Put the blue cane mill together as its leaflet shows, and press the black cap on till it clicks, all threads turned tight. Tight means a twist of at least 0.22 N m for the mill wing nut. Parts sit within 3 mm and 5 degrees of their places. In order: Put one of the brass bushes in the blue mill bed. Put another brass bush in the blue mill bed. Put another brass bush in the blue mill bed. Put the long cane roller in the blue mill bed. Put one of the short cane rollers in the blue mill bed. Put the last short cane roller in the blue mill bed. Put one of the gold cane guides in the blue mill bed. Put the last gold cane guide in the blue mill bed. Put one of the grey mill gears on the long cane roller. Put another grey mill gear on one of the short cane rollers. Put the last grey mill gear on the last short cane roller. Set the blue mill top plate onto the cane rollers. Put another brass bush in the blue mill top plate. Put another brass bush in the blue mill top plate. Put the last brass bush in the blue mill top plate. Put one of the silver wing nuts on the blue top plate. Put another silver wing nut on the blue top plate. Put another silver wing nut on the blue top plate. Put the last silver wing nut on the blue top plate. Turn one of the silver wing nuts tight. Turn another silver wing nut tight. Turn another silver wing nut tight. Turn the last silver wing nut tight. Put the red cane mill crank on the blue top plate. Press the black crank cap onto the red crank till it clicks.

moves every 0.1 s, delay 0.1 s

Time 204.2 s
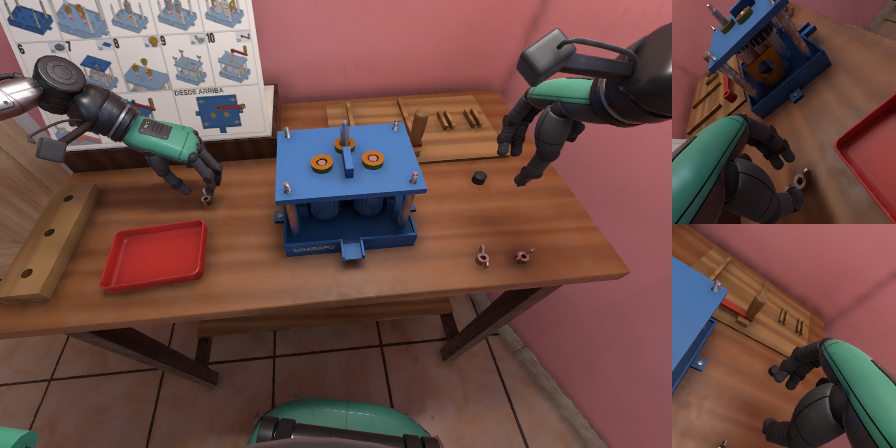C555 R559567321500600500507500600039t515520625i524574625m506574625r490540566l479539560e622511240 L435598341505600500400505495029t515475625i524431625m506431625r490460566l478461560e381533267 E506546

L500508501e502498504
L500516502
L500518501
L501515500t500496500i500503500m500503500
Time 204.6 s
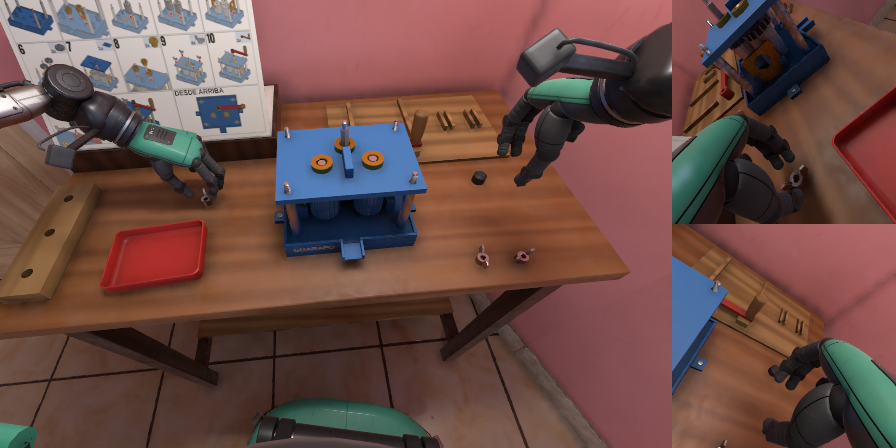C555 R559567321500600500507500600039t515520625i524574625m506574625r490540566l479539560e622511240 L435602341505600500400505495029t515475625i524431625m506431625r490460566l478461560e381533268 E506546

L500509500t500494500i500505500m500505500
L500505500t500494500i500505500m500505500
Lt500494500i500505500m500505500
Lt499494500i500505500m501505500
